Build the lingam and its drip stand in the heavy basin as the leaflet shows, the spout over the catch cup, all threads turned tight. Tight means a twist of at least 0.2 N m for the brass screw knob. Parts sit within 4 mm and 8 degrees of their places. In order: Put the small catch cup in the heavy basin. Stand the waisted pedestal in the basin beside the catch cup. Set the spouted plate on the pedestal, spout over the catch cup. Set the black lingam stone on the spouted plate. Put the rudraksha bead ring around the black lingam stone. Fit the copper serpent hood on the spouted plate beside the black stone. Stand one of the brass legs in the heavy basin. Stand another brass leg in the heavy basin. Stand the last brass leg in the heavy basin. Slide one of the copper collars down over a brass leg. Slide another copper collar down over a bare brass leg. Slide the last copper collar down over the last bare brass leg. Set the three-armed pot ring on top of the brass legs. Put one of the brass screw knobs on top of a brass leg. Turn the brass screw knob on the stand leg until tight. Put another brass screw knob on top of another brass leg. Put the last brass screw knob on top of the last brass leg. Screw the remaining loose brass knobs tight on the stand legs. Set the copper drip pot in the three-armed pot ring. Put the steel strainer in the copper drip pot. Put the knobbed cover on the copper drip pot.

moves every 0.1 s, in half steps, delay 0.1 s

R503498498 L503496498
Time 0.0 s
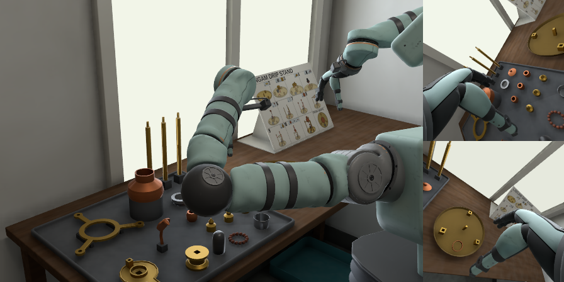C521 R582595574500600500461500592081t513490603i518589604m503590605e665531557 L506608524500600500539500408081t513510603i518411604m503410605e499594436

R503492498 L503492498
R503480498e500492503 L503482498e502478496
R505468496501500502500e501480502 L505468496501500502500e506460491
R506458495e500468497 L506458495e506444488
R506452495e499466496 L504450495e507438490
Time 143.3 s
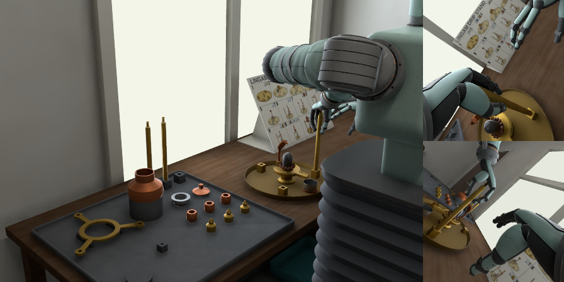C521 R612636643438578488424437485081t513491603i520589604m505589605e679617586 L587630615498600503545503411017t512478605i521449606m506448605e543563547

hold
hold
Lt500499500m499500500
hold
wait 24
L501482497
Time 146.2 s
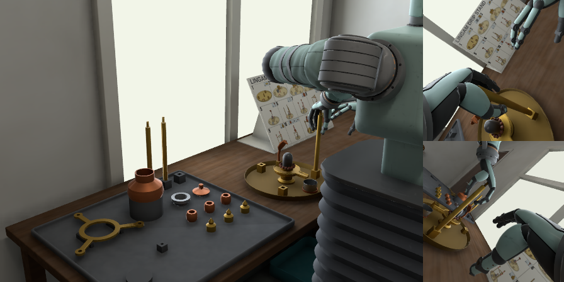C521 R612636643438578488424437485081t513491603i520589604m505589605e679617586 L587629615498600503545503411026t512480605i520441606m505441606e543563547

L501466497
L501446497
L501428497
L498418497e494438506
L492418495t500501500m500499500e492422503
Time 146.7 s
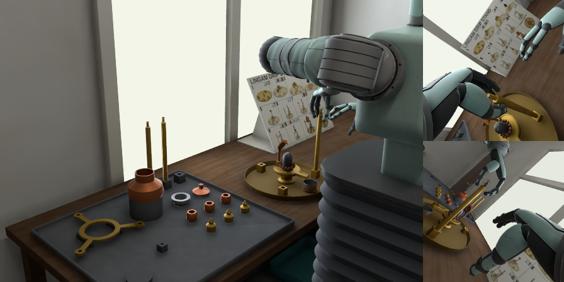C521 R612636643438578488424437485081t513491603i520589604m505589605e679617586 L587616615498600503545503411026t512480605i520441606m505441605e541557547

L470436493
L445458488
L421480485
L404494484
L398500483497502499500
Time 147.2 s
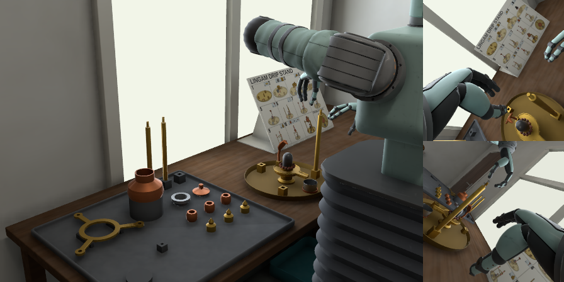C521 R612636643438578488424437485081t513491603i520589604m505589605e679617586 L573605613498600503545503411027t512481605i520441606m505440606e530544543

L397500481
L400500481
L400500481
L400500481500502500500
L400498481
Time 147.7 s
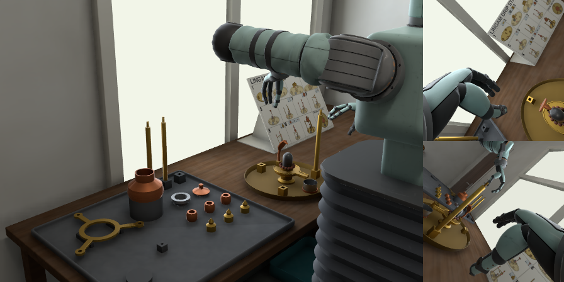C521 R612636643438578488424437485081t513491603i520589604m505589605e679617586 L544605609499600502544502410027t512481605i520441606m505440606e512546529

L398498483
L398500483497500499500
L400500481e472498456
L400500481500502500500
L400498481
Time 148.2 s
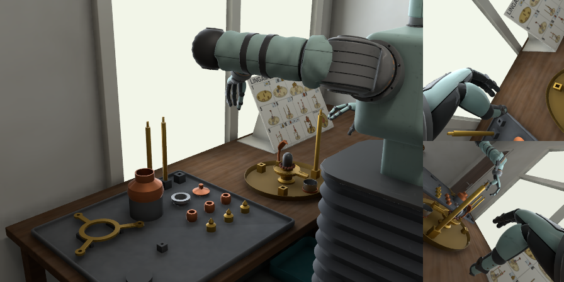C521 R612636643438578488424437485081t513491603i520589604m505589605e679617586 L516606605500600501543501410027t512481605i520441606m505440606e501547515

L400498481
L400500481500500500500
L400500481
L400498481500502500500
L405498483
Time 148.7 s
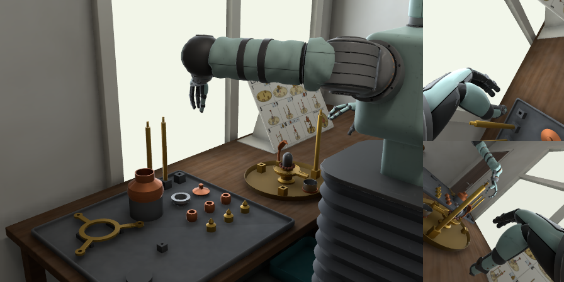C521 R612636643438578488424437485081t513491603i520589604m505589605e679617586 L488607600500600500542500409027t512481605i520441606m505440606e496549506

L417502482
L428500485
L441504483
L455506482
L469506485
